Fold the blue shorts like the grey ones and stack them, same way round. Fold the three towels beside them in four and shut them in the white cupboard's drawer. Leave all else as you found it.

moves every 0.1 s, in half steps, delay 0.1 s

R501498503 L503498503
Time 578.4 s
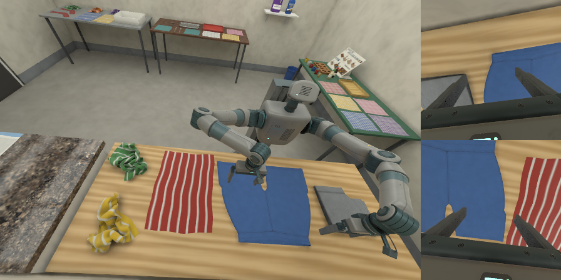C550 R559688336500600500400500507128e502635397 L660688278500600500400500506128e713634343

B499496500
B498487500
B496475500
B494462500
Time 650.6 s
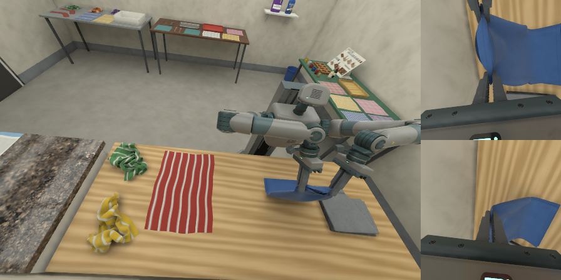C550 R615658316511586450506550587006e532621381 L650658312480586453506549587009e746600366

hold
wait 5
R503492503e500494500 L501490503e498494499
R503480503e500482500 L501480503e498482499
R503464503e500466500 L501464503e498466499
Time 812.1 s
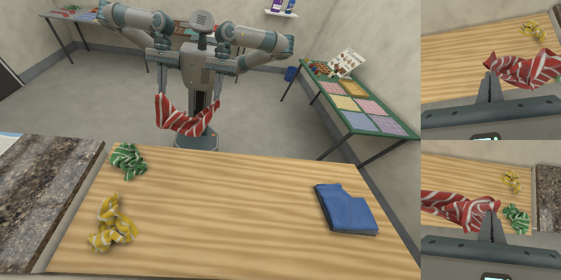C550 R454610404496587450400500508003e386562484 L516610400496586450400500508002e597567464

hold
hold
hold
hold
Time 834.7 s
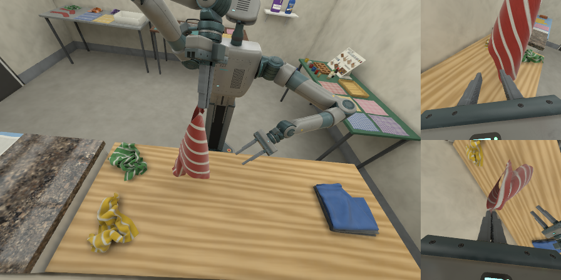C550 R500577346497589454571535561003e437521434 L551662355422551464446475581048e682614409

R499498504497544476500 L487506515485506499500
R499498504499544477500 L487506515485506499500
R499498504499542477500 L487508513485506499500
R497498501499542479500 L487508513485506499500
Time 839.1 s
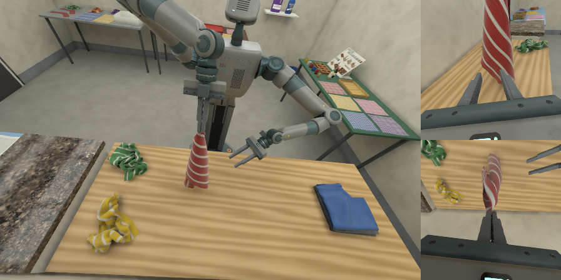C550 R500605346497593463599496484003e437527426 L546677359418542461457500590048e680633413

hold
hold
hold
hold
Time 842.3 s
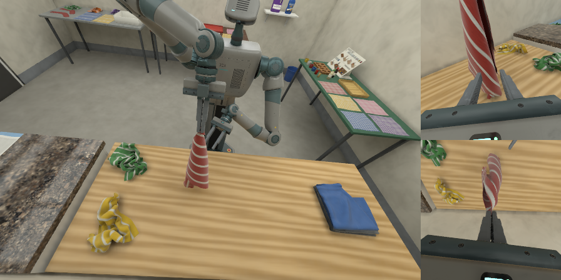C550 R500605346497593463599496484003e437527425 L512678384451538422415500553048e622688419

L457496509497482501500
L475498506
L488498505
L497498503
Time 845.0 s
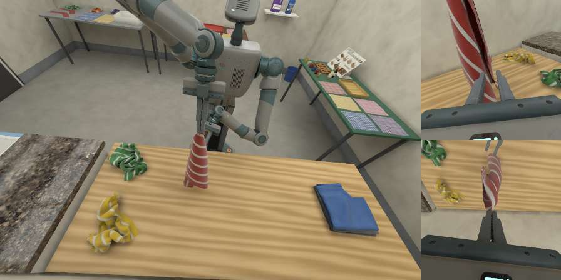C550 R499605346497593463599496484003e437527425 L498676375460531414409500542028e601690420

L481492475492498504500e489492490
L485494480
hold
L497498495499500502497
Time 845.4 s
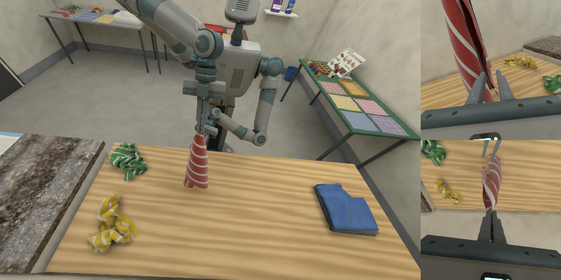C550 R499605346498593463599496484003e437527426 L494675370460527412409500541028e599689418

hold
L502498501500500500500
hold
hold
hold
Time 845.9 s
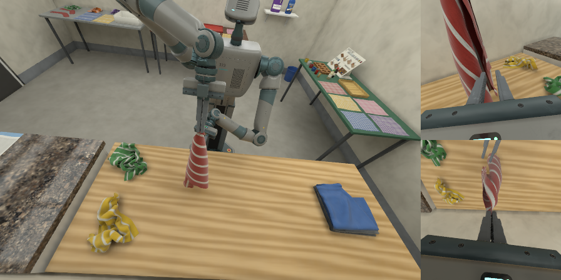C550 R499605346498593463599496484003e437527425 L494675369460526412409500541025e598689418

hold
L500498500
L499500496
L495500490
L494502485
L491502482
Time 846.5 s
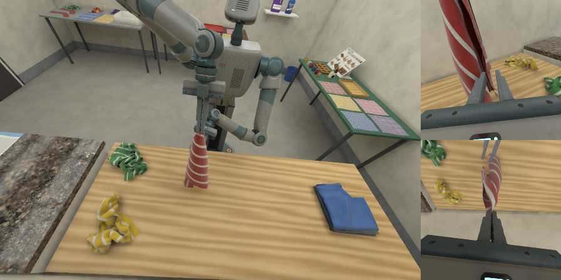C550 R499605346498593463599496484003e437527425 L493675368460526412409500541025e598689418

L492504480
L492502480
L492504480
L491502482
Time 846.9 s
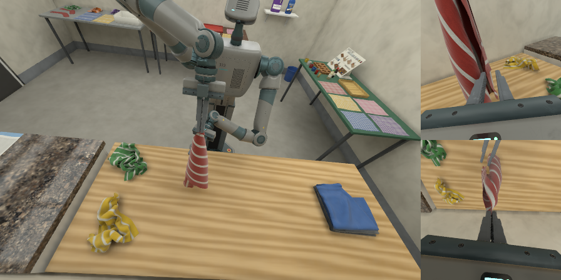C550 R499605346498593463599496484003e437527425 L492676365460526412409500541025e597688417

L492502485497500501500
L494500487e500492487
L497500491e502492488
Le501494490
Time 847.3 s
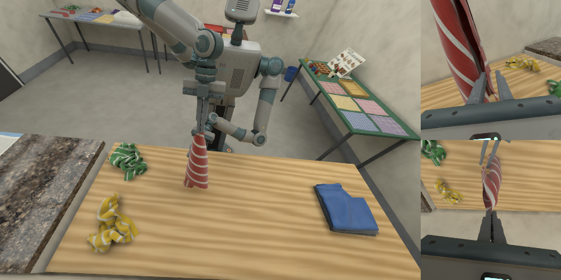C550 R499605346498593463599496484003e437527425 L490677362460525412409500541025e597688416

hold
hold
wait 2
L504500501500500500492
L506500500
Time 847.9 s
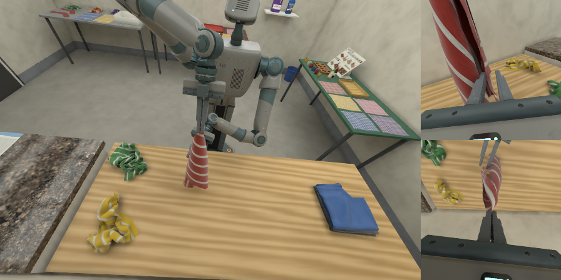C550 R499605346498593463599496484003e437527426 L490677362460525412409500541025e597687415

L507500498502500501493
L509498499
L509498499501500498497
L509498499
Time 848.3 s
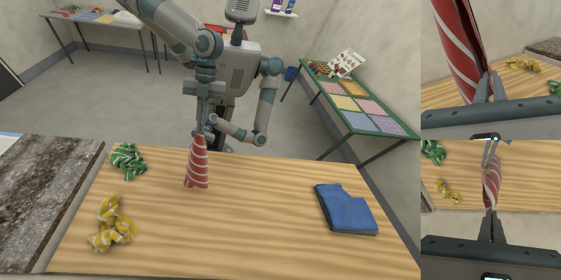C550 R499605346498593463599496484003e437527426 L491677361460526412409500541010e597687415

L509498499
L506498500500500500497
hold
L504498501500500500505
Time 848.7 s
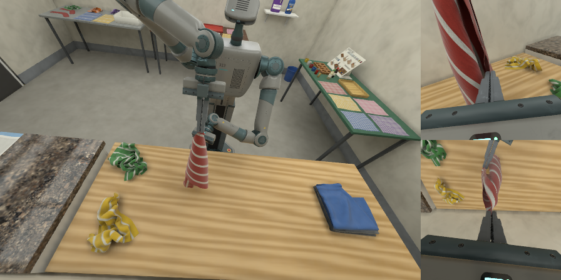C550 R499605346498593463599496484003e437527426 L492677361460526412409501541002e598687415

hold
L504498501500500500495
hold
hold
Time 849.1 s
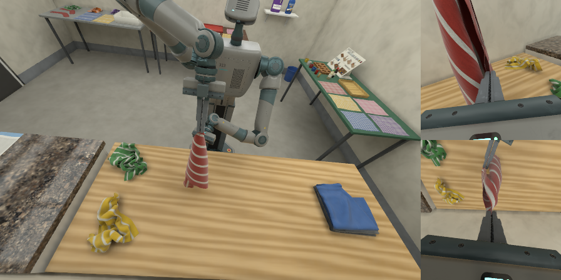C550 R499605346498593463599496484003e437527426 L492677361460526412409501541002e598687415

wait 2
R501498490 L503488505501504496500
R502498473 L504478508503508490500
R501498452 L509464511506512483500
R501498437 L515454513506516477500
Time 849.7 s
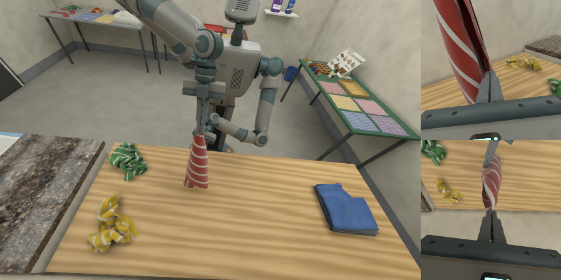C550 R499605345498593463599496484003e437528425 L492676361460527413410502543002e599686414

R499498432 L519448513507520473500e514446439
R500498437 L523446512507522471500e517438434
R498498449 L527446509507522471500e520434433
R498498460497500501500 L529448507507522471500
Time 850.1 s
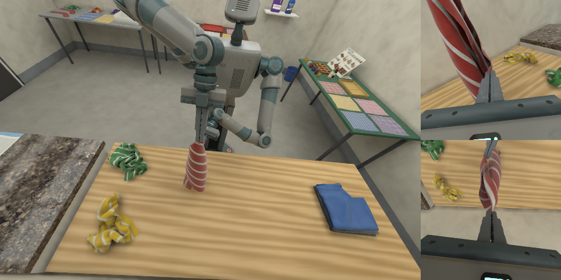C550 R499605334498593463599496484003e440531419 L494669362456536418415512551002e600679406

R498496468 L537450504507522471500
R496496473 L544450502508522469500
R495498475 L555452499508522469500
R494498479 L561454499508522469500
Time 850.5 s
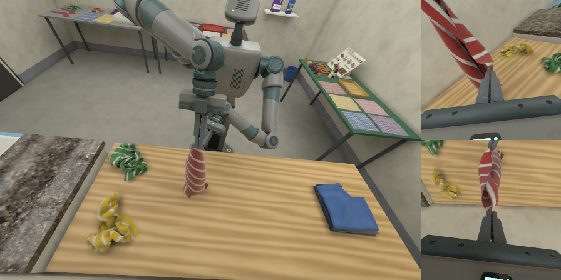C550 R498605329497593463599497484003e443533416 L499662363453545424423521560002e604669396

R494498481 L568456497507520471500
R492496485 L570456498507520471500
R493498489 L572456498507520471500
R492498491 L572456498507522471500e560416465
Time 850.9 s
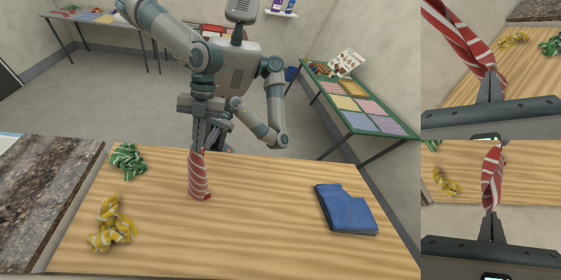C550 R497605325497593463599497484003e443534414 L509655362453557433436531571002e612658388

R493498496 L571456496507520471500
R494498500 L569456495507520473500
R495496503 L565458494506518475500
R496496507 L564458489506516477500
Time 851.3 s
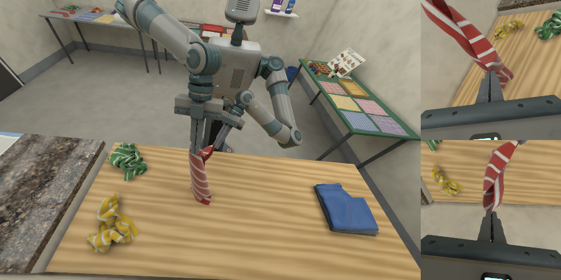C550 R496605323497593462599497484003e443535414 L520648361456567440450537578002e621645383

R495496509 L564458483505516478500
R494496511 L566460479505516478500
R494496513 L565460475505514478500e561430495
R496496513 L564460472505514478500e564412496
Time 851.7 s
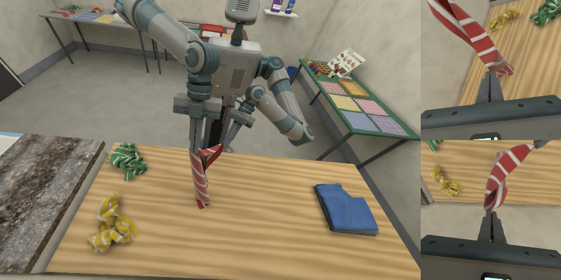C550 R495605324497593462599497484003e442535415 L531642358460574446462540583002e629635381

R495494515 L563458468505514478500e559412498
R497494516 L562458465505514478500e556424502
R496494518 L560458465507516479500
R498494518 L555456465505516478500
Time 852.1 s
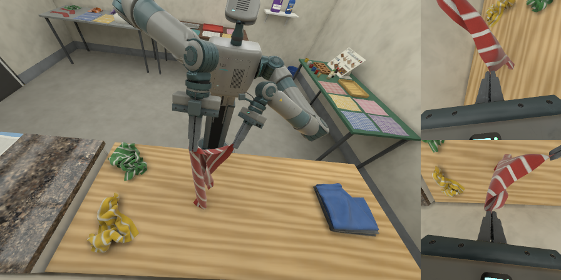C550 R494604325497593462599497484003e440534416 L541636353465580451474542587002e638622380

R499494516 L551454466504514480500
R499494516 L547452467504514480500
R499496516 L542450467504512482500e516438501
R501496517 L540448467503510484500e520424502
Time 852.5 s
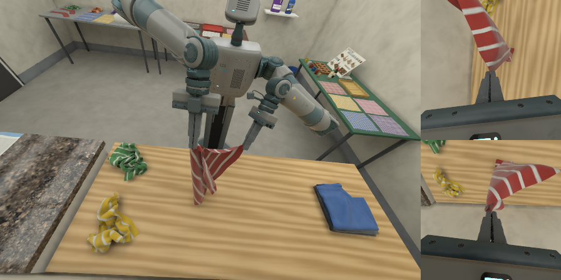C550 R494604328497593462599497484003e439534417 L549629347470585456486541590002e643613381

R500496519e501496504 L538446468502510486500e518428504
R500496519 L538444468502508488500
R500492519 L535438465502508488500e507438504
R501494521e497494503 L533440464502508488500e504428506
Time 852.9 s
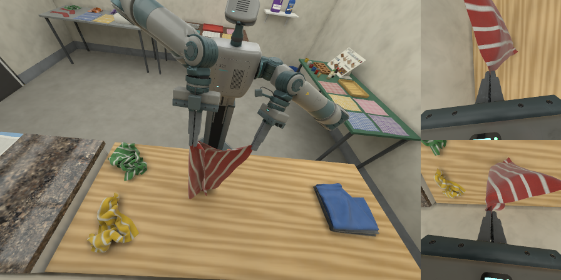C550 R494603330497593462599497484003e439533419 L555621342475588460494540591002e646601381

R501494521 L531438464502508486500e499430504
R501494521 L526434464502510488500e491436501
R501496521 L524438466502508488500e484446499
R501496521 L519442468501508490500e485446501
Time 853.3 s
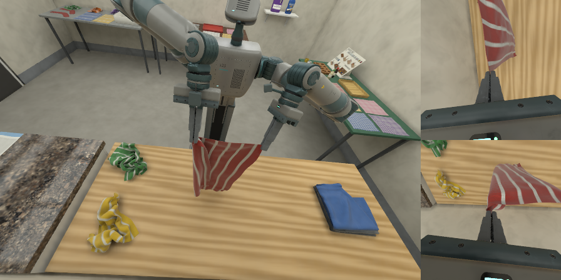C550 R494603333497593462599497484003e438531421 L560612336479590462501539592002e646590382

R501496517 L514452475501506492500e490446505
R500496513 L510464482500504494500e494452506
R501496511 L507476492e493472502
Le496486501
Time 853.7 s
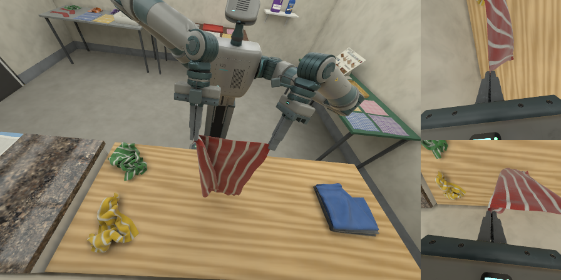C550 R494602335497593462599497484003e437531422 L563604331482592464507538592002e644582383

R501498504 L502494501
hold
hold
hold
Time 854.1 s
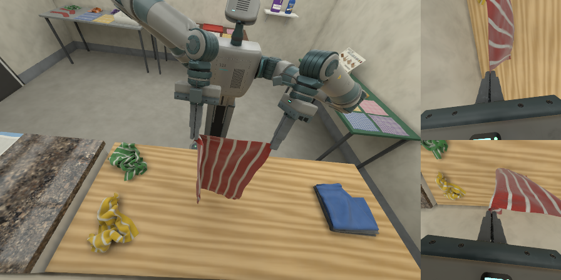C550 R494602336497593462599497484003e437530422 L563603330483592464507538592002e644580383

hold
hold
hold
L499498504
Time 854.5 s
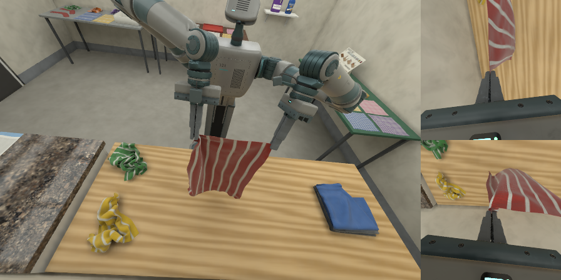C550 R494602336497593462599497484003e437530422 L563603330483592464507538592002e644580383

hold
hold
hold
hold
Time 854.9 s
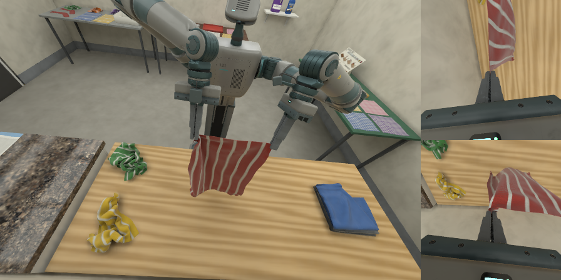C550 R494602336497593462599497484003e437530422 L563603330483592464507538592002e644580383

hold
hold
hold
hold
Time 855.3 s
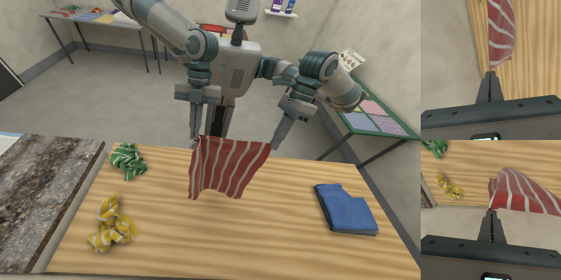C550 R494602336497593462599497484003e437530422 L563603330483592464507538592002e644580383

hold
hold
hold
hold
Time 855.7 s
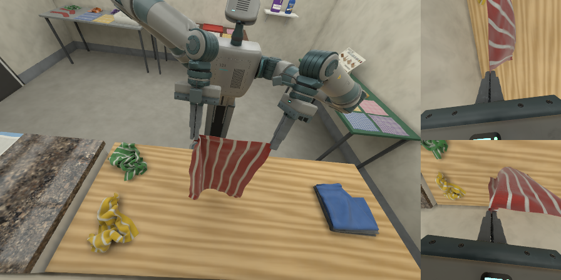C550 R494602336497593462599497484003e437530422 L563603330483592464507538592002e644580383

hold
hold
hold
hold
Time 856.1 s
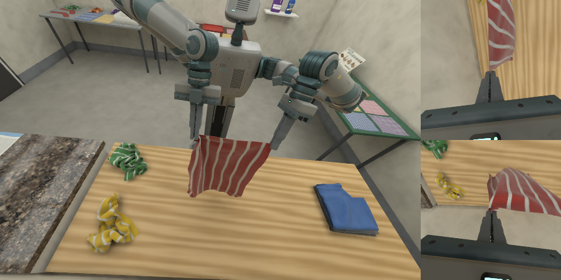C550 R494602336497593462599497484003e437530422 L563603330483592464507538592002e644580383

hold
hold
hold
hold
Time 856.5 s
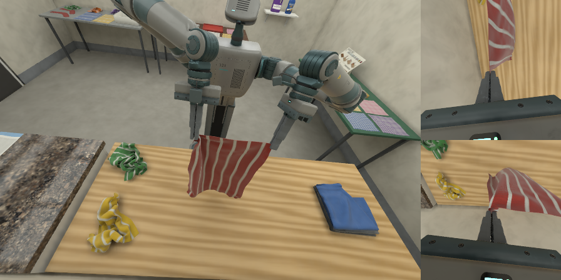C550 R494602336497593462599497484003e437530422 L563603330483592464507538592002e644580383

hold
hold
hold
hold
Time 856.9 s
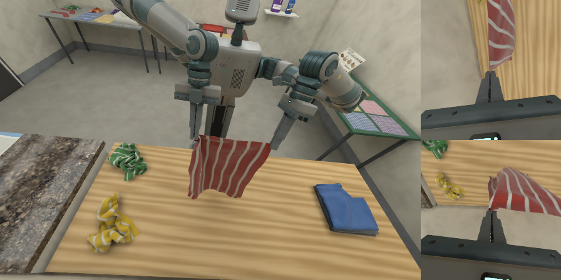C550 R494602336497593462599497484003e437530422 L563603330483592464507538592002e644580383

hold
hold
hold
hold
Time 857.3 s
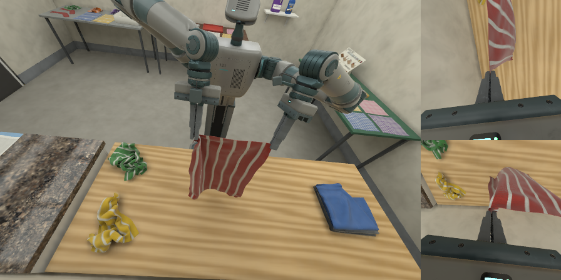C550 R494602336497593462599497484003e437530422 L563603330483592464507538592002e644580383

hold
hold
hold
hold
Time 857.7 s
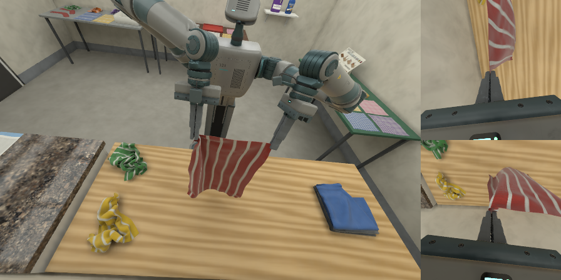C550 R494602336497593462599497484003e437530422 L563603330483592464507538592002e644580383

hold
hold
R499498504501492503500
R499498504500484506500
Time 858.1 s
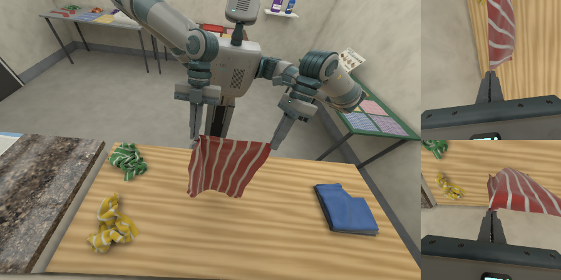C550 R494602336497593462599497484003e437530422 L563603330483592464507538592002e644580383

R499498504501472511500
R499498502501464515500
R499498502501458517500
R501498503501456517500
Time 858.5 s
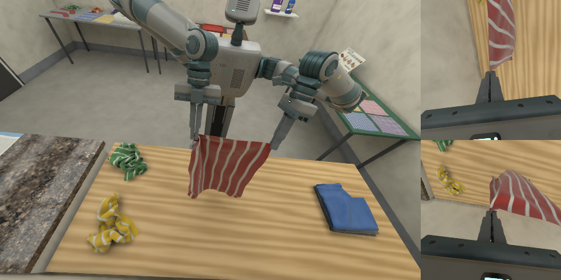C550 R494602336497593463600503499003e436531422 L563603330483592464507538592002e644580383

R501498504501454517500
R501498504502454520500
R499498504502454520500
R499498502502454520500e501510490
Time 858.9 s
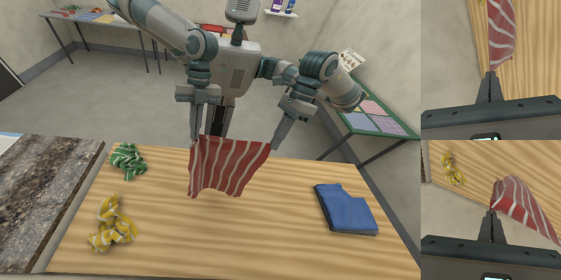C550 R494602336497593463596512524003e435533421 L563603330483592464507538592002e644580383

R499498502501454517500
R499498502501454517500
R499498504500454519500
R499498504502454520500
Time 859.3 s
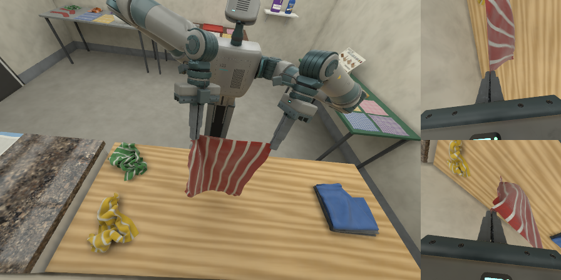C550 R494602335498593463586521547003e434534420 L563603330483592464507538592002e644580383

R499498504502454520500
R499498502502454520500
R499498502500454519500
R499498504500454519500e499508491
